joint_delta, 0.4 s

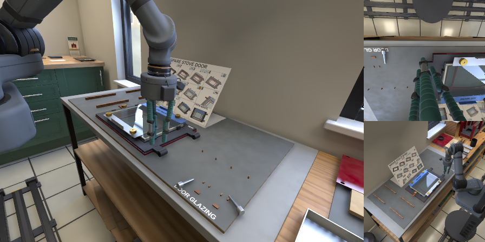R joints -44 87 37 107 -13 43 84, 432 -143 91, -3 0 -100, -68 73 2, 32. Torso joints 789. Base. Camera 123 -526 385, 67 61 -43, 69 -72 7

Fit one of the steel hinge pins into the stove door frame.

R641459550399424597546500 B500500500
